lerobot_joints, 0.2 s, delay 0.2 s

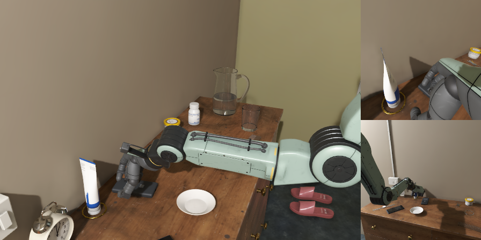R joints -6 18 73 -23 -50 77, 761 37 65, 39 31 -87, 62 -79 0, 37, tips 20 18 137, 21 95 138, 8 53 89, -13 49 80. Torso joints 764. Camera 309 627 612, 37 -83 -42, -91 -41 0
{"j1.pos": -6.0, "j2.pos": 18.1, "j3.pos": 73.1, "j4.pos": -23.0, "j5.pos": -50.1, "j6.pos": 76.5, "grip.pos": 32, "thumb_x.pos": 20.2, "thumb_y.pos": 17.7, "thumb_z.pos": 137.4, "index_x.pos": 20.5, "index_y.pos": 94.6, "index_z.pos": 138.3, "middle_x.pos": 7.7, "middle_y.pos": 52.5, "middle_z.pos": 89.3, "ring_x.pos": -13.4, "ring_y.pos": 48.6, "ring_z.pos": 79.9, "t1.pos": 764.3}

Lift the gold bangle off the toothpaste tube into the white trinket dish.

{"j1.pos": -8.4, "j2.pos": 24.0, "j3.pos": 60.1, "j4.pos": -27.3, "j5.pos": -44.5, "j6.pos": 82.9, "grip.pos": 36, "thumb_x.pos": 19.2, "thumb_y.pos": 14.8, "thumb_z.pos": 143.3, "index_x.pos": 19.4, "index_y.pos": 98.3, "index_z.pos": 145.1, "middle_x.pos": 7.7, "middle_y.pos": 52.6, "middle_z.pos": 89.4, "ring_x.pos": -13.3, "ring_y.pos": 48.4, "ring_z.pos": 79.4, "t1.pos": 764.3}
